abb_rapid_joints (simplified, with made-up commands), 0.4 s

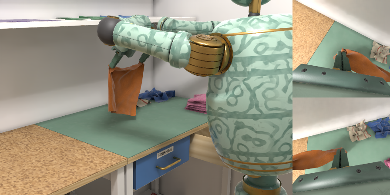R joints 104 14 -88 79 82 -83 84, 667 -11 1089, 67 12 -73, 18 -98 0, 2. L joints 111 28 -96 90 99 -107 122, 630 178 1086, 54 26 -80, 44 -90 0, 2. Torso joints 307. Base. Camera -603 995 1312, 75 -61 -24, -63 -78 0
T_ROB_R: MoveAbsJ [104.2,13.5,-88.4,78.9,82.2,-83.2,84.3], v10, fine, tool0;
T_ROB_R: g_MoveTo 1.9;
T_ROB_L: MoveAbsJ [111.1,28.1,-95.8,90.1,98.7,-107.4,122.0], v10, fine, tool0;
T_ROB_L: g_MoveTo 2.0;
Set_torso [307.1];
Set_base [0.0,0.0,0.0];

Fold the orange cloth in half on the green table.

T_ROB_R: MoveAbsJ [102.3,9.5,-87.7,69.2,84.5,-81.6,77.3], v100, fine, tool0;
T_ROB_R: g_MoveTo 0.0;
T_ROB_L: MoveAbsJ [105.9,31.6,-92.3,90.4,89.9,-97.7,106.2], v80, fine, tool0;
T_ROB_L: g_MoveTo 0.0;
Set_base [0.1,0.1,0.0];
